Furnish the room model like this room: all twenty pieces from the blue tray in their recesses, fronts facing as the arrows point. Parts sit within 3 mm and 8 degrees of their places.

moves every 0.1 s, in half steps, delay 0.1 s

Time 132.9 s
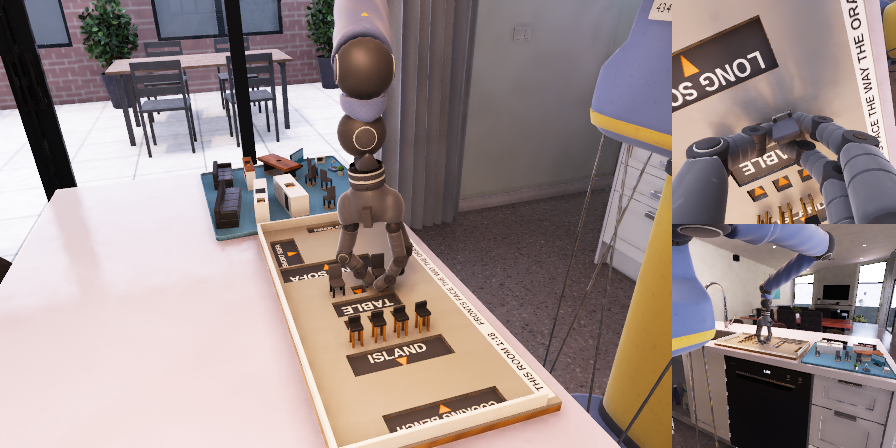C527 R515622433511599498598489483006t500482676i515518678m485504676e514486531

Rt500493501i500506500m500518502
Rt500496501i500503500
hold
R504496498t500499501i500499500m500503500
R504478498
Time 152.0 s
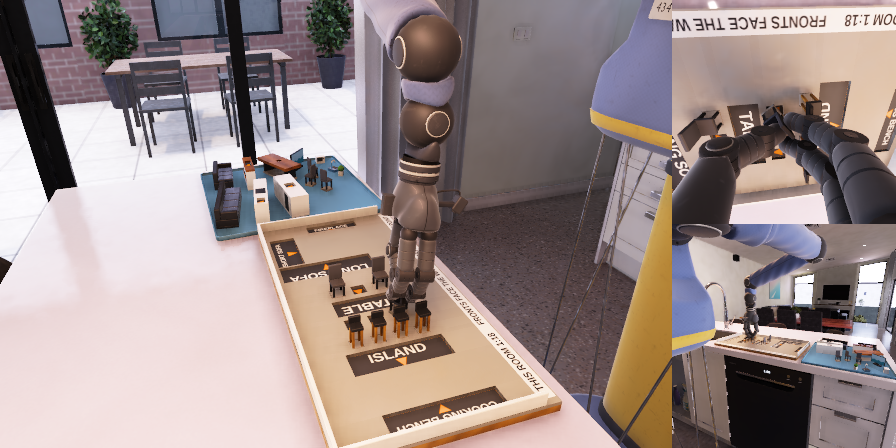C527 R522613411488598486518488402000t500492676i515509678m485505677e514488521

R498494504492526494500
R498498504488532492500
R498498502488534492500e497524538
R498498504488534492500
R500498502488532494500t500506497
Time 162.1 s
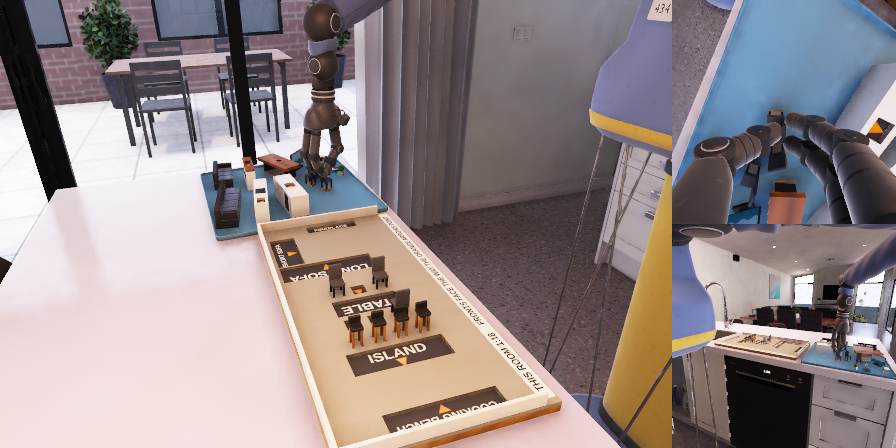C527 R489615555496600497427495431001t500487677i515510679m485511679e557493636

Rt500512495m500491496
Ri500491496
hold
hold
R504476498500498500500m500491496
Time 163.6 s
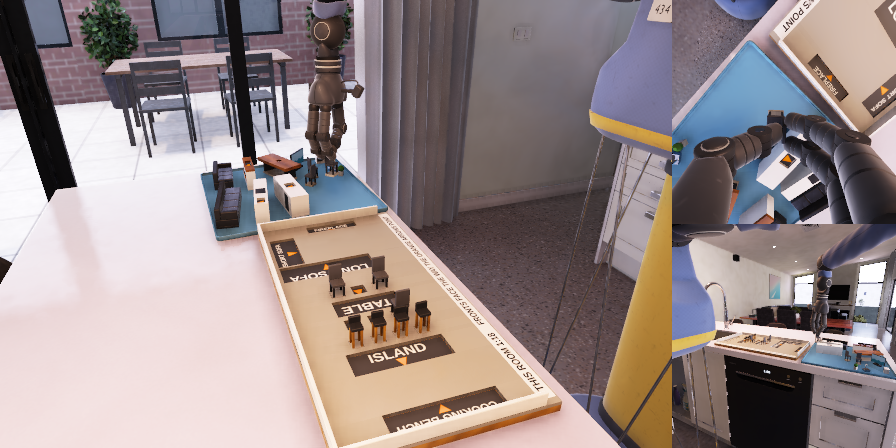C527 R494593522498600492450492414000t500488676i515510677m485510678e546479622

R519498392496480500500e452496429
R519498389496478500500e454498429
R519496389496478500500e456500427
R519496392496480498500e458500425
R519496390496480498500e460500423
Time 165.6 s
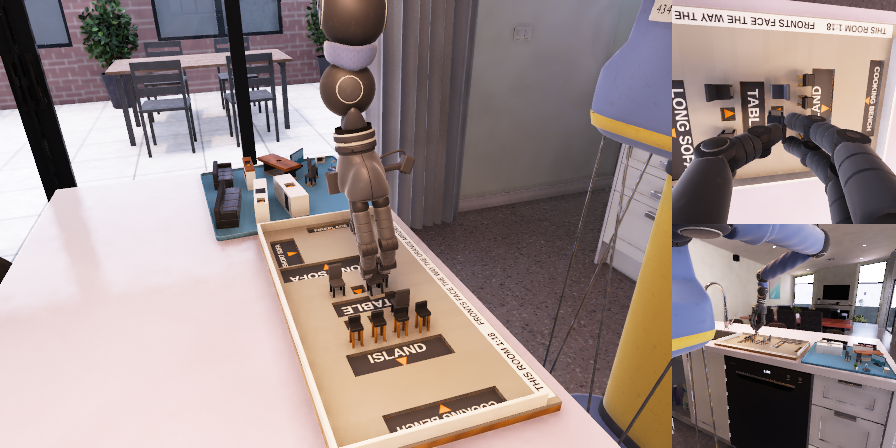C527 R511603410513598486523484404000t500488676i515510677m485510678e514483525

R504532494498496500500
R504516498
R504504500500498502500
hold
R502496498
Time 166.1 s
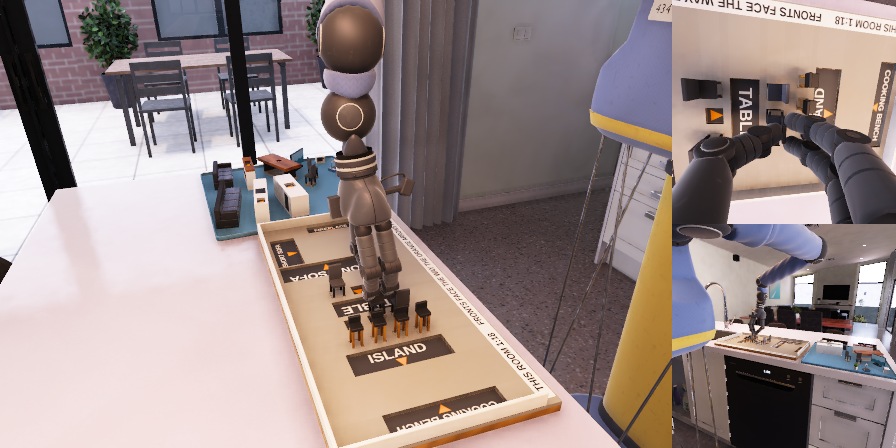C527 R511610409514598486526483405000t500488676i515510677m485510678e514489522

R502498498
R502504498
R502510500
R502508500
R502504500
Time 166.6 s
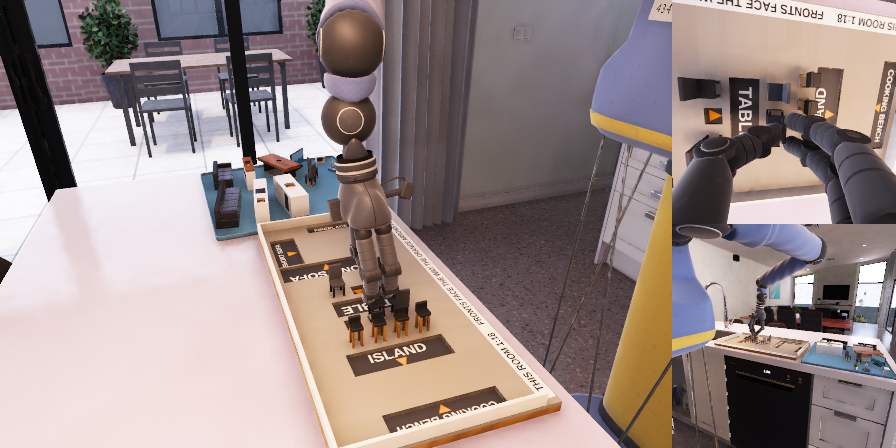C527 R511611409514598486526483405000t500488676i515510677m485510678e514490521

R500500500
R498500502
R504502498504500508500
R512504494508500514500
R516504490510500518500
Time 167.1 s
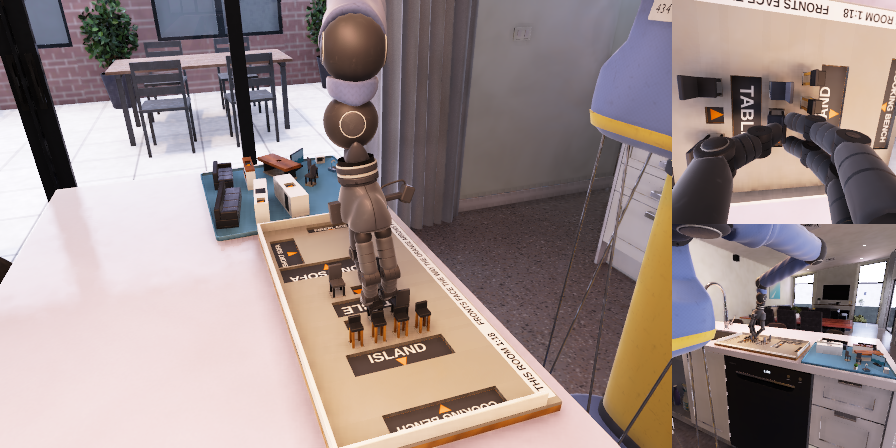C527 R511613409510599488527486405000t500488676i515510677m485510678e514490521

R516504490508500518500
R512502496506500512500
hold
hold
hold
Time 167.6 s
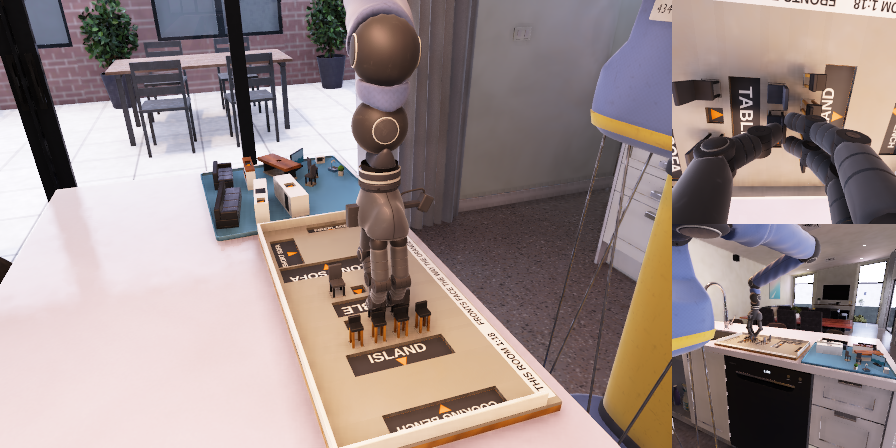C527 R513613408501600494528494404000t500488676i515510677m485510678e515487513

hold
R504500498
hold
R504500498
hold
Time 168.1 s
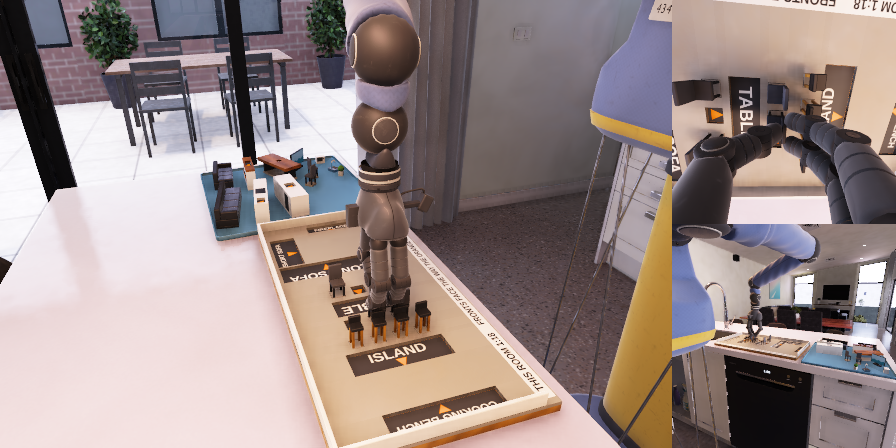C527 R513614408501600494528494404000t500488676i515510677m485510678e515487513

hold
Rt500508497i500494498m500493498
Rt500503499i500498499m500498499
Rt500499500i500501500m500501500
Rt500498500i500502500m500502500
Rt500497500i500502500m500502500
hold
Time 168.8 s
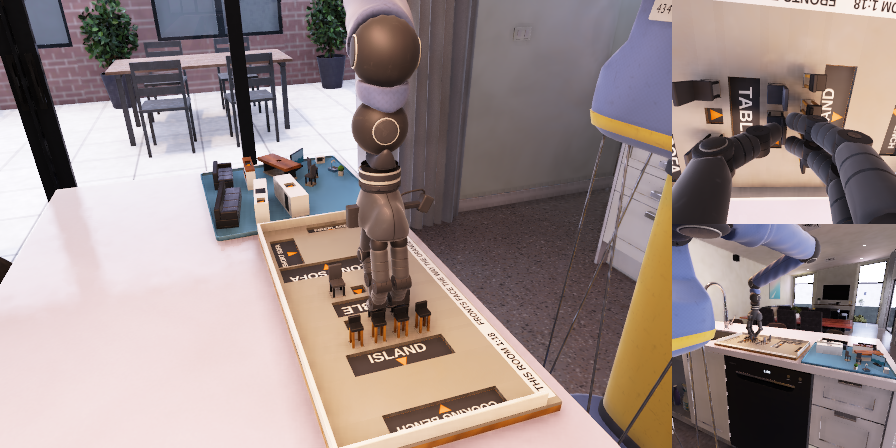C527 R513614408501600494528494404003t500486676i515512678m485512678e515487513

hold
Ri500501500m500501500
R504494500i500501500m500501500
R502478502t500499500i500502500m500502500e500488506
R500460508e500474514
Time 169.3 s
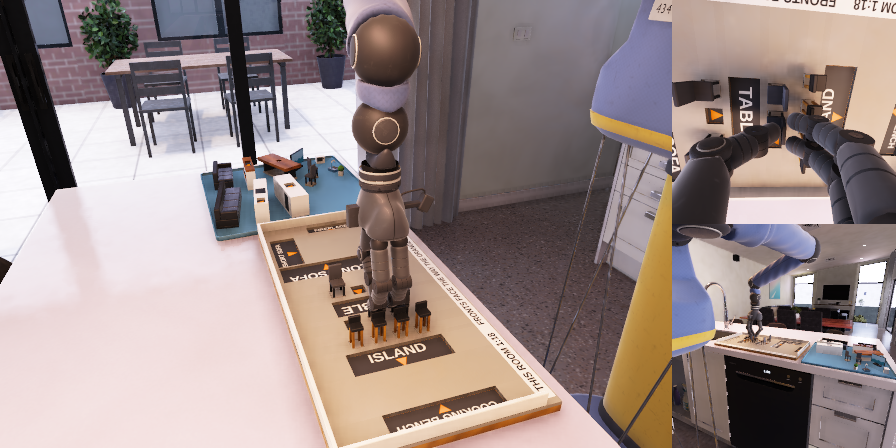C527 R513613408501600494528494404006t500485676i515513678m485513678e515487513

R495450536500494500500e499464540
R490452568500488500500t500497500i500503500m500503500e498464568
R482464592500486498500e496476590
R480480603502486498500e498484594
R479492607502486500500e502488594
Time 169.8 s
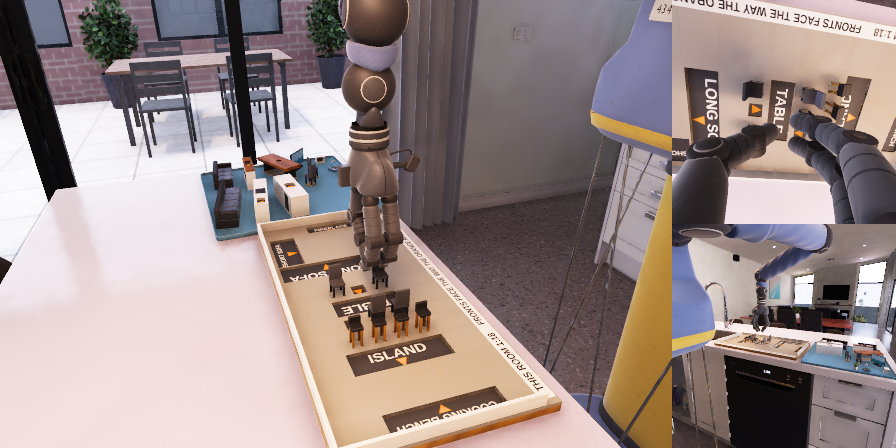C527 R510603424501600493535493407012t500482676i515516678m485517678e515478528

R480496604502486500500e506490592
R480496604502484500500e508494594
R480496604502484500500e512492594
R480498606502486500500
R481498606502486500500
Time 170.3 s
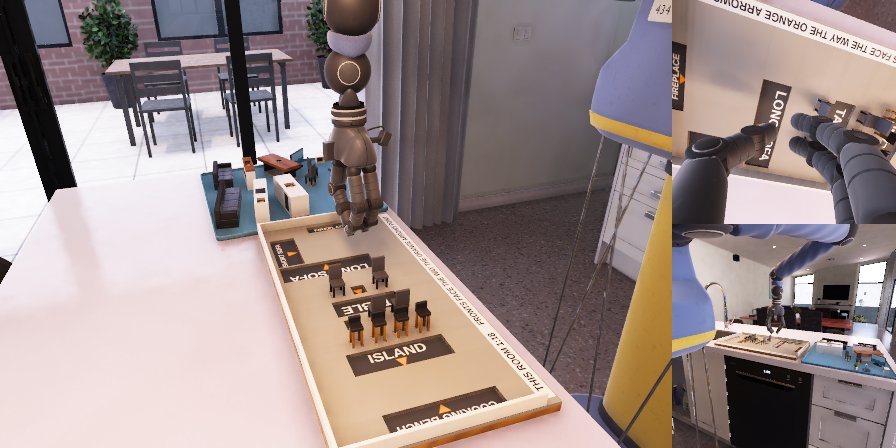C527 R504602453502600494548494413013t500481676i515517678m485517678e517475554

R479498607502486500500e522494592
R481498606502486500500
R480496604502486500500
R482498604502484498500e528502579
R480496604502484500500e532496579
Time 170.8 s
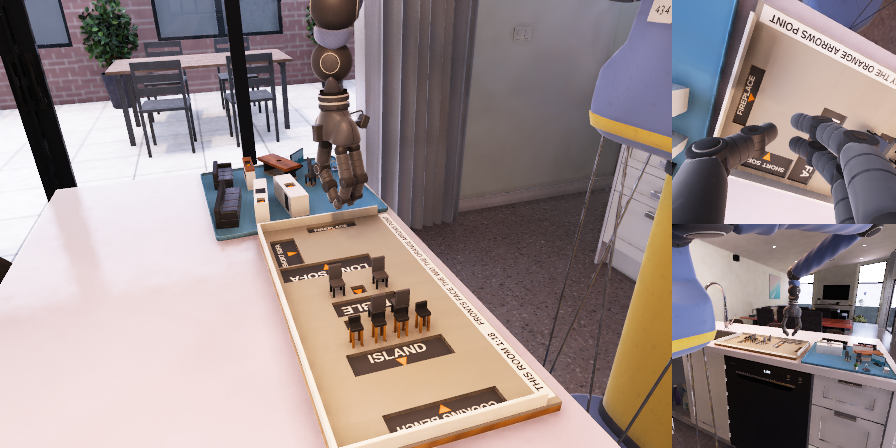C527 R498602483503600494560494420013t500481676i515517678m485517678e523474580

R480496604502486500500e534498577
R480498604502486500500e536502575
R479498607502486500500e538506575
R480496604502486500500e538506569
R480496604502486500500e540502567
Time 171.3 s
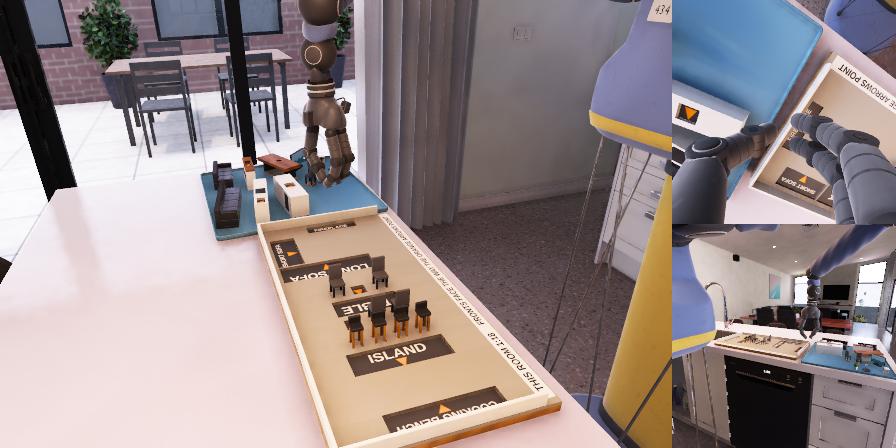C527 R492602512504600495570494429013t500481676i515517678m485517678e533473602

R480496604502486502500e539504561
R481496606502486502500e541506561
R481498606502486500500e539508555
R480498604502486500500e537508549
R480500600502486500500e535510545
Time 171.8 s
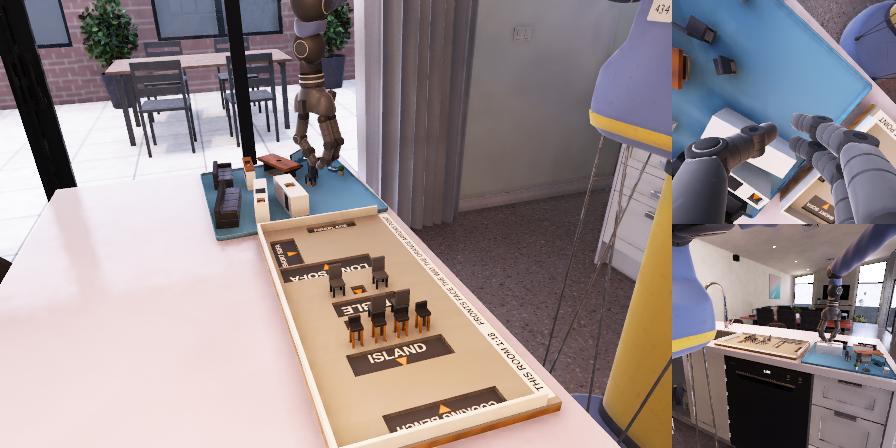C527 R486602541504600496579494439013t500481676i515517678m485517678e545473619

R482506598502486500500e533512541
R484510584502488502500e527522535
R490516568502490502500e519536528
R495520542502492500500e508532516
R499520522
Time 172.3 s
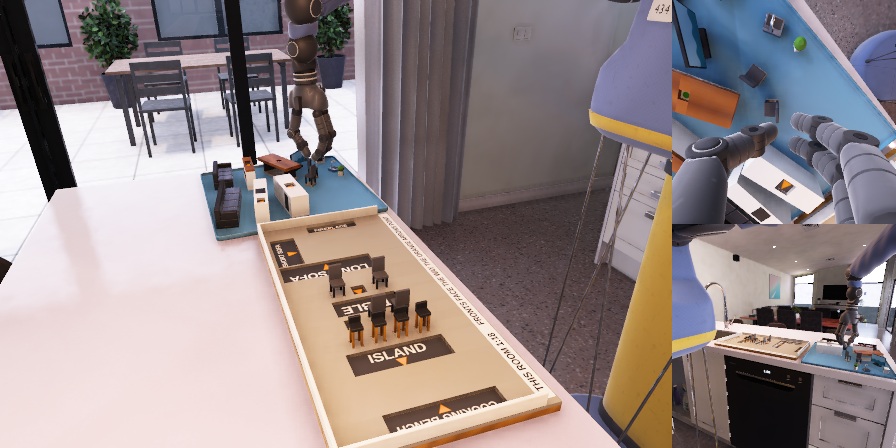C527 R481606564505600497586494449013t500481676i515517678m485517678e554478631

R500510506
R502502500
hold
hold
hold
hold
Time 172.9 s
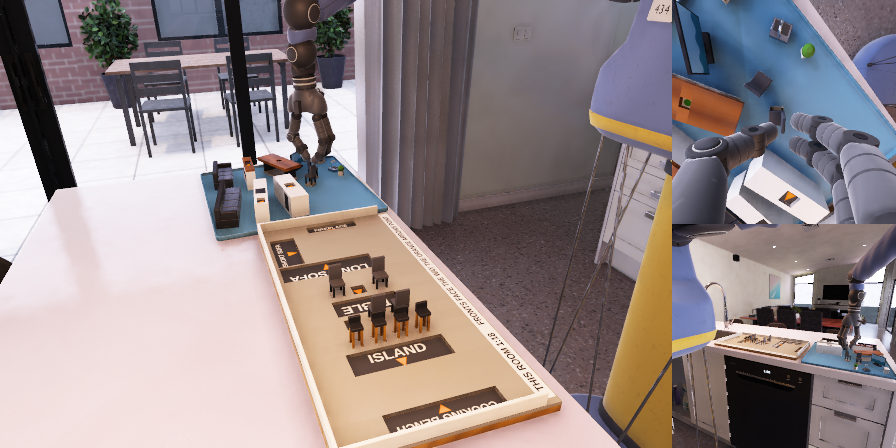C527 R481608566505600497586495449013t500481676i515517678m485517678e554480631

R502496498
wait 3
R504504498
R504512498
R504520498
R504520498
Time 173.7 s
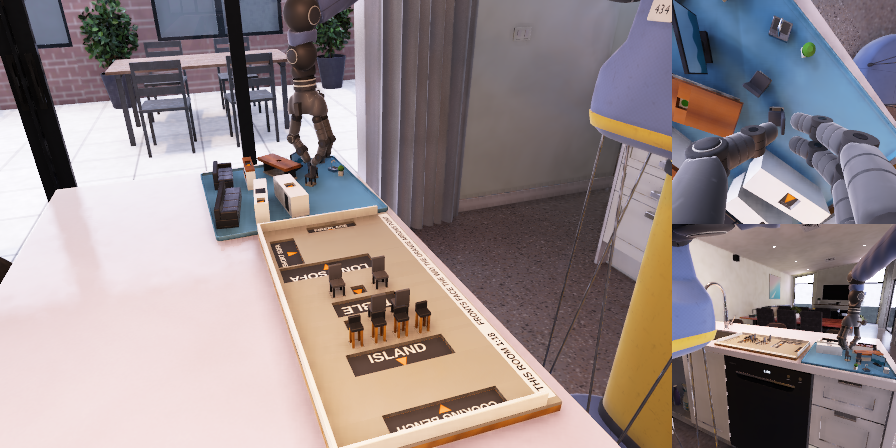C527 R481610565505600497586495449013t500481676i515517678m485517678e554481631

R504518498500498502500
R502512498
R502504498500500500500
hold
R504496498
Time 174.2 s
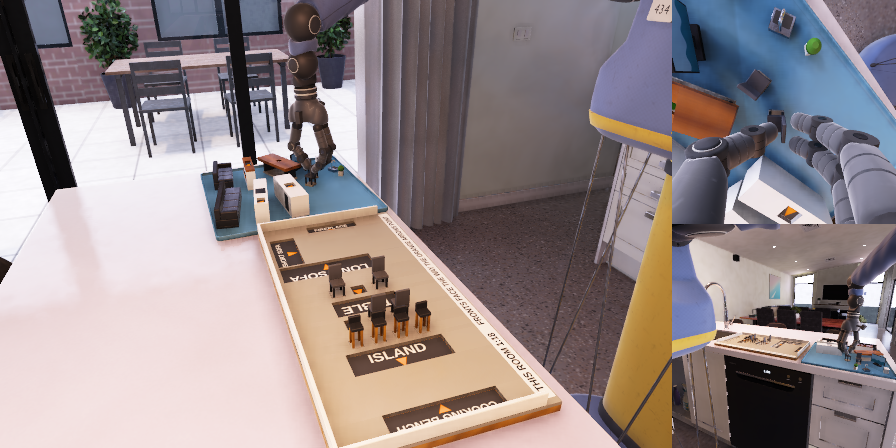C527 R481615565504600497586495450013t500481676i515517678m485517678e553483631

Rt500503500i500497500m500496500
Rt500504500i500496500m500495500
Rt500504500
Rt500504500i500496500m500495500
Rt500504500i500496500m500495500
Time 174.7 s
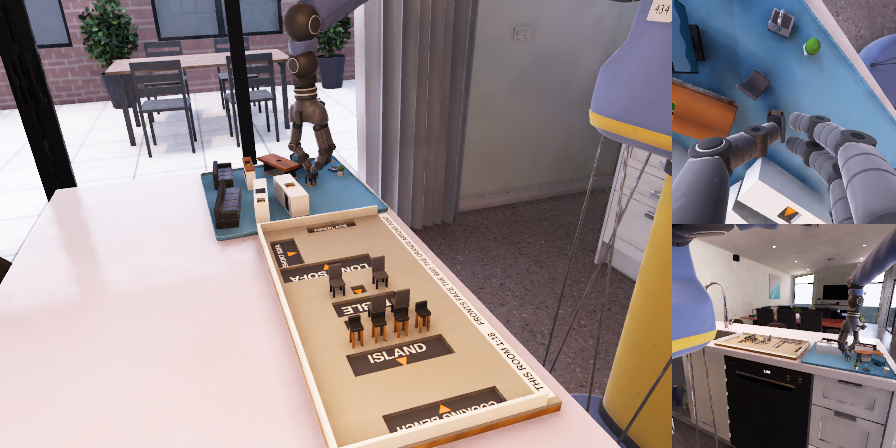C527 R481615565504600497586495450006t500485676i515514678m485513678e553483631

Rt500504500i500496500m500495500
Rt500499500i500499500m500499500
Rt500504498i500497499m500497498
Rt500509496i500494497m500493497
Rt500513494i500491496m500491496
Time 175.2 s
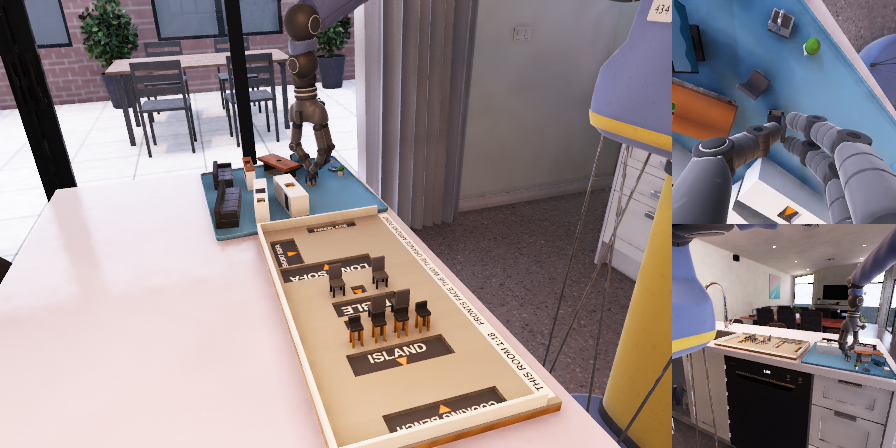C527 R481615565504600497586495450002t500486677i515511678m485510678e553483631

hold
Rm500491496
hold
hold
R502476498
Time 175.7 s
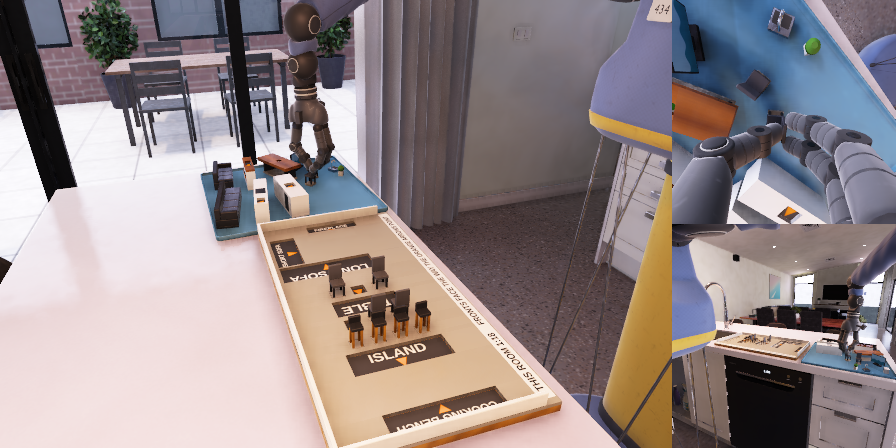C527 R481615565505600497586495450000t500488676i515511678m485509678e553483631

R504452494500502500500
R505428478500506500500
R509416460500510498500e492466484
R510422434502512496500
R512438410502514496500
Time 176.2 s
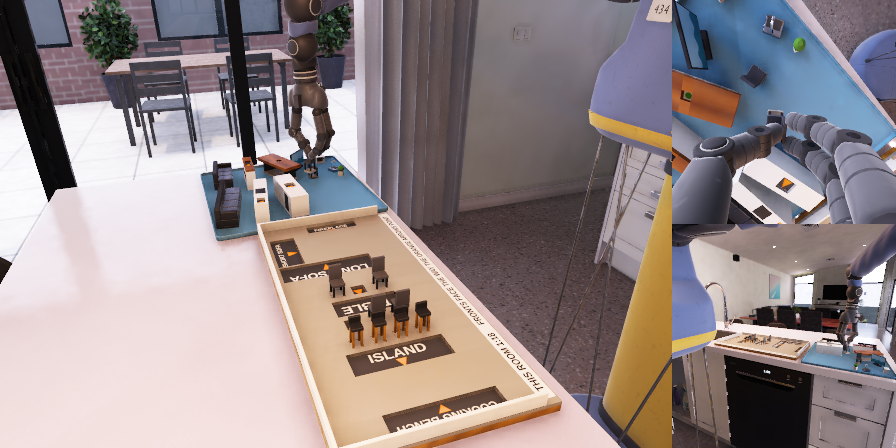C527 R482602561505600497584494446000t500488676i515511678m485509678e554478631

R516464396500514496500
R515480392500512496500e455488443
R517490392500512496500e450488433
R517494390500512496500e452496435
R517498390498512496500e454502435
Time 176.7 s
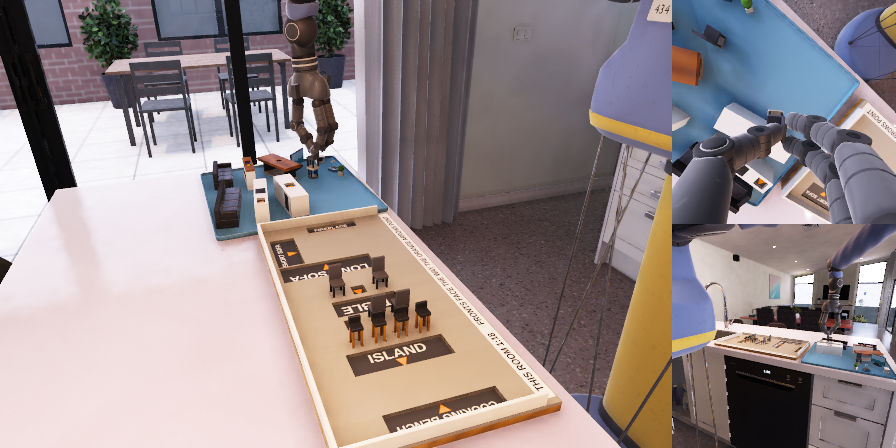C527 R485593534507600497577493436000t500488676i515511678m485509678e543472616

R515498390498512496500e456500433
R517498392498514496500
R517496390498514498500
R517496390498512498500
R515496390498512496500e462506423
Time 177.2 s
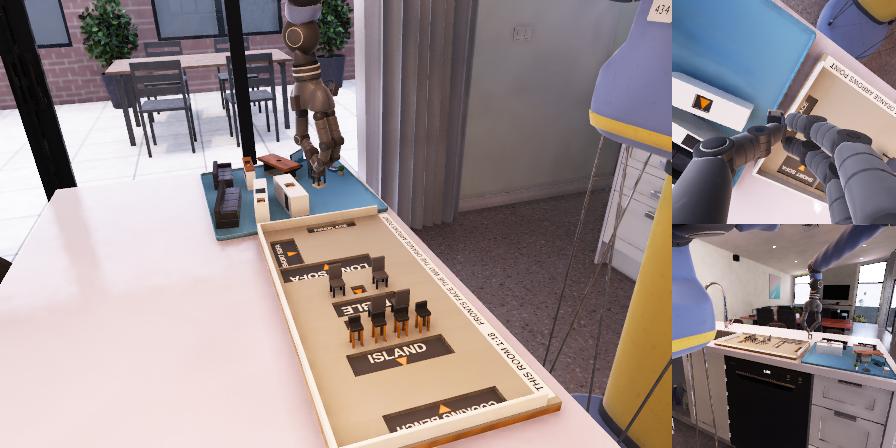C527 R489593505510599496568490427000t500488676i515511678m485509678e531472597

R517496390498514496500e464506419
R517498390498512498500e468508423
R517498392498512498500e470514421
R517496390498512498500e472516419
R517498392498512498500e476514421
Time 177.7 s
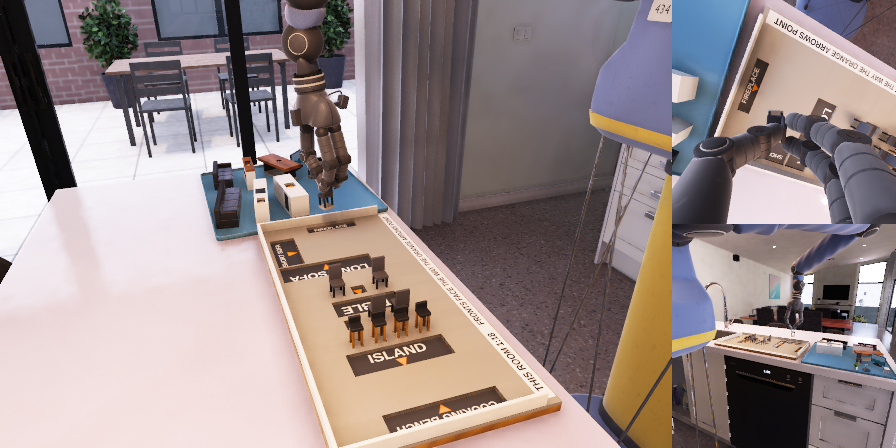C527 R492593475513599494559487420000t500488676i515511678m485509678e522473575

R515496392498514498500e478514419
R517496390498514496500e480516416
R517498390498512496500e482520416
R517498392496512498500e488516418
R517498392496514498500
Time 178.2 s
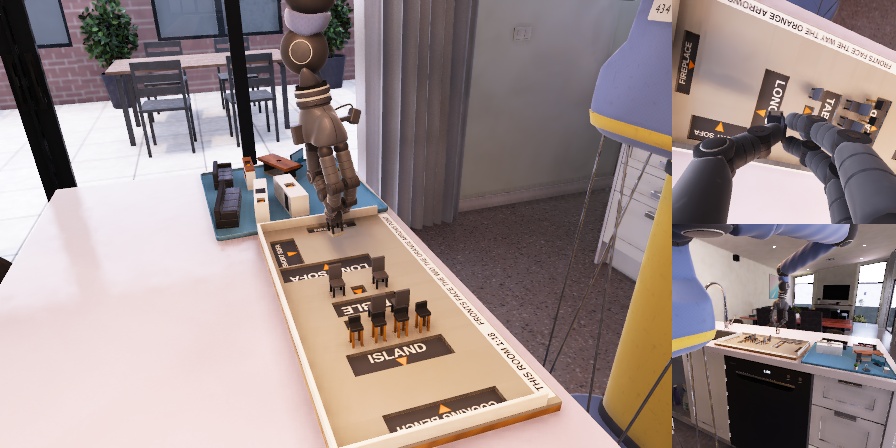C527 R496593446515598491548485414000t500488676i515511678m485509678e516476552

R517502392498514498500
R517508392498512498500
R518526398498512498500
R514540410496512498500e498538426
R510552434496510500500e499542446
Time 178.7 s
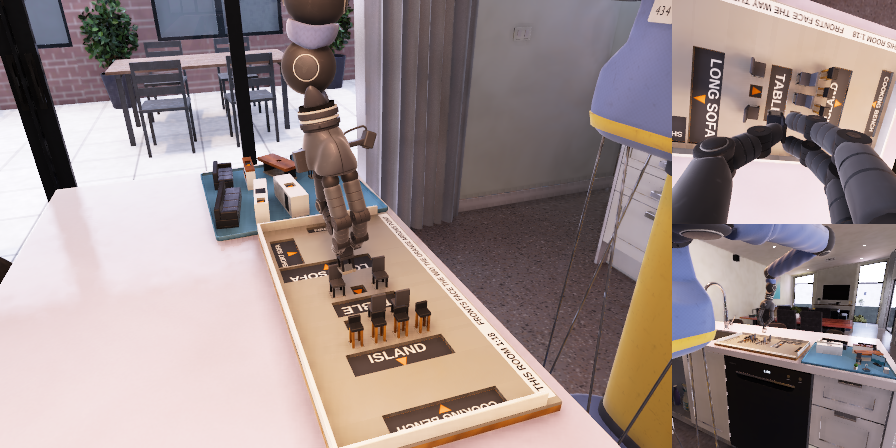C527 R500596417517598488537483409000t500488676i515511678m485509678e514482528

R507554460498508500500
R506548482498506500500
R504534494498504500500
R504516498
hold
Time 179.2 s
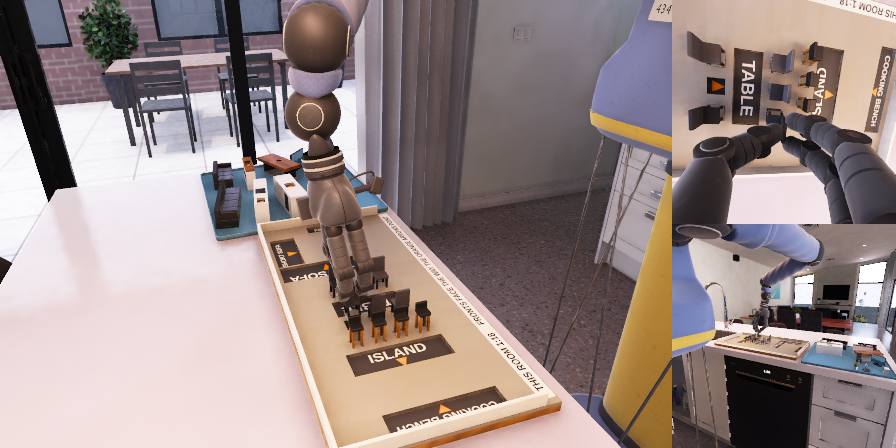C527 R501609406517597486530481407000t500488676i515511678m485509678e514492519

hold
hold
R502504498
R502510500
R502508500
